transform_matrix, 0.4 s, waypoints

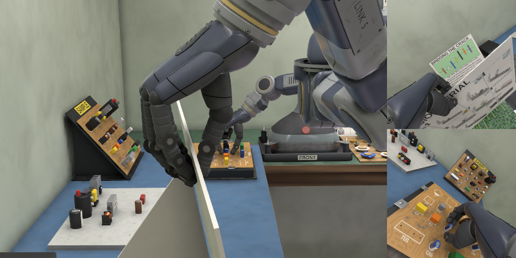R 452 -489 55, 10 4 -99, 95 29 11, 21, tips 15 29 125, 24 65 126, 7 65 125, -10 41 65, -22 40 59. L 170 715 377, -3 -10 -99, -97 -24 5, 0, tips 16 -40 123, 22 -52 125, 4 -50 124, -13 -48 122, -28 -50 109. Base. Camera 7 1209 531, 30 -93 -22, -95 -30 -3
right matrix: -0.288 0.952 0.101 0.452 0.958 0.285 0.035 -0.489 0.005 0.107 -0.994 0.055; gripper: 0.021; thumb: 0.015 0.029 0.125; index: 0.024 0.065 0.126; middle: 0.007 0.065 0.125; ring: -0.010 0.041 0.065; little: -0.022 0.040 0.059
left matrix: 0.240 -0.970 -0.033 0.170 -0.967 -0.236 -0.097 0.715 0.086 0.055 -0.995 0.377; gripper: 0.000; thumb: 0.016 -0.040 0.123; index: 0.022 -0.052 0.125; middle: 0.004 -0.050 0.124; ring: -0.013 -0.048 0.122; little: -0.028 -0.050 0.109
base: 0.000 0.000 0.000

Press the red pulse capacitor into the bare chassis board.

right matrix: -0.288 0.952 0.101 0.458 0.958 0.286 0.036 -0.467 0.005 0.107 -0.994 0.089; thumb: 0.015 0.028 0.124; index: 0.024 0.066 0.126; ring: -0.010 0.040 0.066; little: -0.021 0.039 0.060
left matrix: 0.240 -0.970 -0.032 0.170 -0.967 -0.236 -0.097 0.715 0.087 0.055 -0.995 0.378; thumb: 0.018 -0.073 0.105; index: 0.018 -0.029 0.113; middle: 0.005 -0.040 0.118; ring: -0.011 -0.044 0.120
